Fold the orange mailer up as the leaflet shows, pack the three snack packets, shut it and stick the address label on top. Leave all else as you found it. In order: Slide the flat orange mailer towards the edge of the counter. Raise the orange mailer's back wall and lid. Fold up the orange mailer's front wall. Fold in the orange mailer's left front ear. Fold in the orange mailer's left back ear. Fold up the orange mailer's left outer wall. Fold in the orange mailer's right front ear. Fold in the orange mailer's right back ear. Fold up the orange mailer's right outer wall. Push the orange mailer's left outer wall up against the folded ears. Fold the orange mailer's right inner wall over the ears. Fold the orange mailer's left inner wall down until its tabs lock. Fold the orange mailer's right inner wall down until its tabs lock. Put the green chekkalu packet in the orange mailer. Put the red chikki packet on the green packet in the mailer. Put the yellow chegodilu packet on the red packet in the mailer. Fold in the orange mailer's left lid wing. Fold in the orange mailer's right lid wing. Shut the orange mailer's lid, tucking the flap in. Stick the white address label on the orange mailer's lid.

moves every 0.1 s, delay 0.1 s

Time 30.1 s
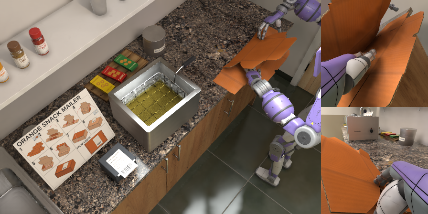C556 R653820575504584446402491480096t515488623i522600626m504606625r488607622e735796569 L619842507498596527505527404025t556396574i527357597m506355610r482357600e656802408

R502506498502499498500 L463499463499507500500m498502502e475478483
R501505499502499499500i498494501 L460498467499507500500m498500500e477484493
L458498469499507500500
R502505500502499499500i498493501 L460499471499506500500m499495495
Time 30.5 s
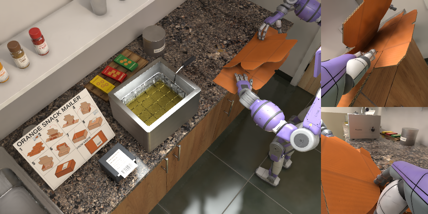C556 R653820575504586449403492478096t515488623i521600626m504606625r488607622e735796569 L604841492501596527495527404025t556396574i527357597m504355611r482355598e645792400

R503508499507496500500 L475504482m501493493
R504512498513493501500 L489508493m501493492
R505515497515493502500i498490502 L497511499
R506518496516493501500i498490502 L498512500500501500500
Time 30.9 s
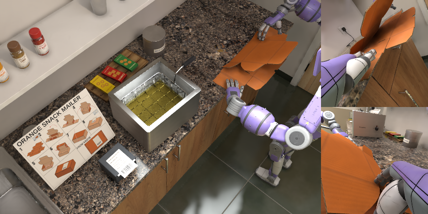C556 R654822575503592461405490470096t515488623i521602625m504607625r488607622e738796569 L592843484502597526489526404029t556396574i527357597m504348603r482355598e639791401

R506521495516493500500i498488503 L497512500
R506524494516494499500 L497512500m500501502
R505523494511496496500i498487503m501497501 L498510500i500500501m500501502
R503522495 Li499501502
